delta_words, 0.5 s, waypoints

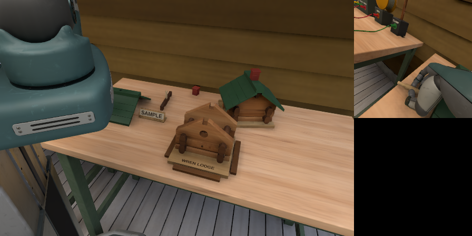R -402 557 841, -29 96 2, 6 0 100, 1, tips 17 34 106, 18 57 108, 6 43 67. Base. Camera 1375, 1 57 82, 100 -2 0

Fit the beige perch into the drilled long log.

R right 3 up 29 away 1 ccw 1 close 1t500504499i500498499m500501499 B500500499
